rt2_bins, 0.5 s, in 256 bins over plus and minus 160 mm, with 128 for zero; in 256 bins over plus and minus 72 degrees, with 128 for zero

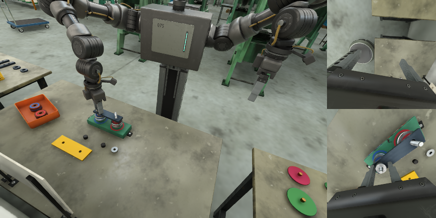R 515 -223 100, 0 0 -100, 55 84 0, 36. L 440 390 338, 0 0 -100, 96 -28 0, 110. Base. Camera 981 189 612, -74 -16 -65, -29 95 10

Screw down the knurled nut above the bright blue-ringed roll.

0 128 128 128 128 128 129 255 128 128 128 128 128 128 0 128 128 128
